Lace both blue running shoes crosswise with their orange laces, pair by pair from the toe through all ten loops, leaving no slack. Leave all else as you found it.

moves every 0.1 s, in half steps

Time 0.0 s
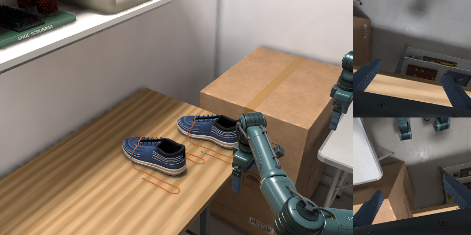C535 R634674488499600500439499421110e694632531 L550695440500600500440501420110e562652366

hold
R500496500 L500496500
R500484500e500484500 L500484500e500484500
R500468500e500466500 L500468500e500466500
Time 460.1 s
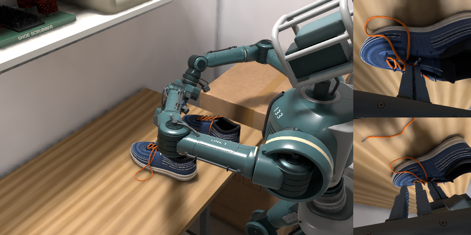C535 R492688523457579456562490422014e586648573 L479704493467592480552500414002e495643429

L508500501
L508500501506506491500
L508502503510512481500
L506502503513516476500
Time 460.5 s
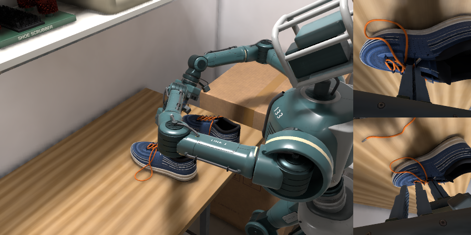C535 R492688523457579456562490422014e586648573 L481703494471594484549500413002e494644428

L504502503513516476500
L502500500509510485500
hold
hold
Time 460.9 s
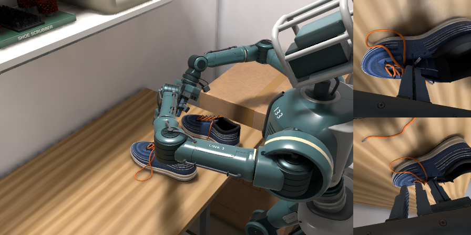C535 R492688523457579456562490422014e586648573 L481704494481598492542500409002e492645423

hold
hold
L500500500512488500500
L500500500522480502500
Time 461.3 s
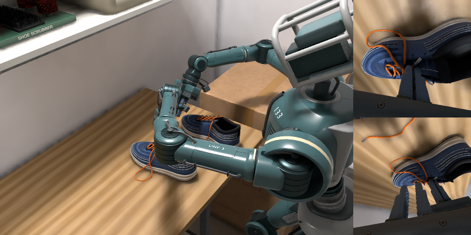C535 R492688523457579456562490422014e586648573 L481704494481598494545503411002e492646422

L500500500518484503500e491498474
L502500500506494501510
L500498502500500500506
L500500500
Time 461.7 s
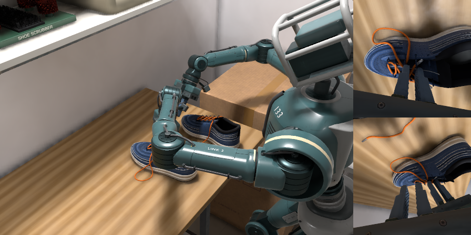C535 R492688523457579456562490422014e586648573 L481703494480598500551510414007e491645419

L500490500
L500482500498504502500
L496482499491514504500
L494490499484522509500
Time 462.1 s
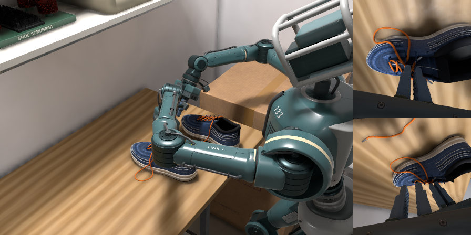C535 R492688523457579456562490422014e586648573 L481701494479598498547508412006e491644420

L492492501482526511500
L494492501482526509504
L496494501489516506500
L498498500495506503500
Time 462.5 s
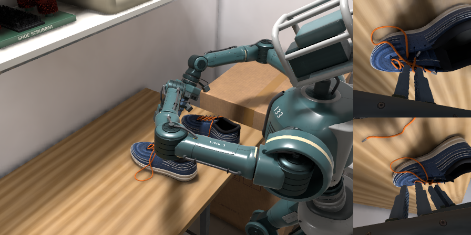C535 R492688523457579456562490422014e586648573 L480699494472595491531500405010e492641424

hold
hold
hold
L500506498497490508503
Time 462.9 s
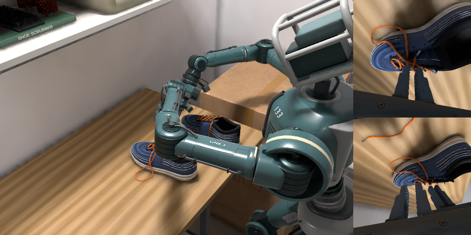C535 R492688523457579456562490422014e586648573 L480699494471595490531500405010e493641424

L500510498493480517500
L500510498492478519500
L500510498495480515495
L500512498496488509500
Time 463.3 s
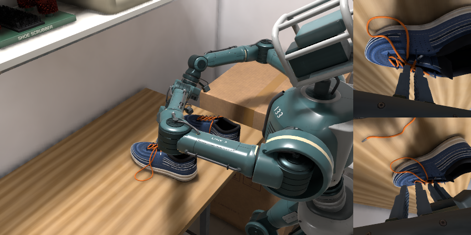C535 R492688523457579456562490422014e586648573 L480702494462590481545500411007e495642429

L500512498
L500508500500500500500
L500502500502500500493
L500500500500500500500
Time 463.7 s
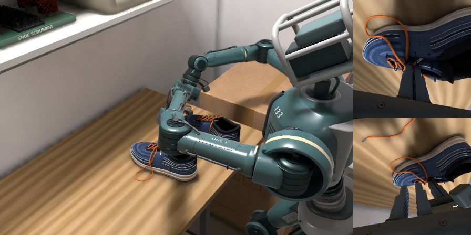C535 R492688523457579456562490422014e586648573 L480703493461590480546500411002e495643430

hold
hold
hold
L498502498499502504500
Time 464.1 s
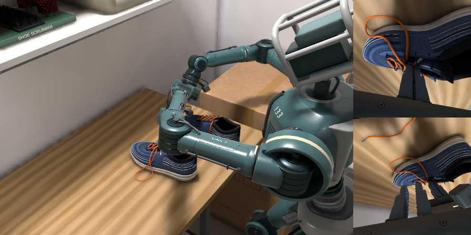C535 R492688523457579456562490422014e586648573 L480703493461590480546500411002e495643430

L494502497497506508500
L494504497493508515500e505490507
L500504500490506519500
L504504501497502506500
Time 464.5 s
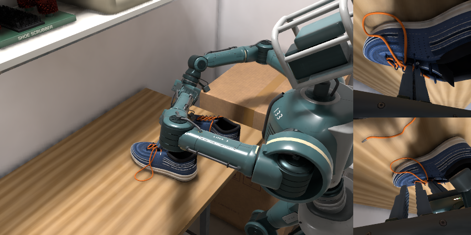C535 R492688523457579456562490422014e586648573 L479704493451584478542500409002e496642432

L506502501506498487500
L506502499513498474500
L506502501514498468500
L508500503517500464500
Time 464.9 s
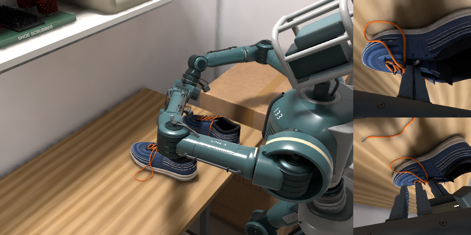C535 R492688523457579456562490422014e586648573 L481705493469594485543500410002e494643427

L509498504516500466500
L506498501510500477500
hold
L502500500
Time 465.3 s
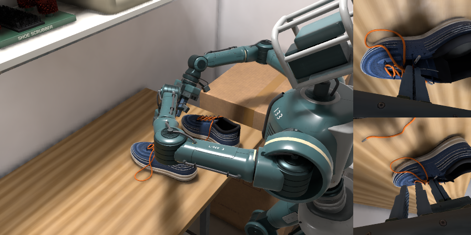C535 R492688523457579456562490422014e586648573 L482704494482598491543500410002e492645423

hold
hold
hold
L500498500
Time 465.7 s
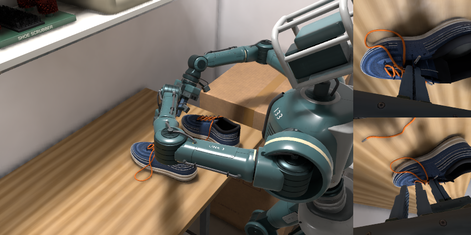C535 R492688523457579456562490422014e586648573 L482704494482598491543500410002e492645423

L500496500
hold
L500498500500500500510
L500500500500500500507
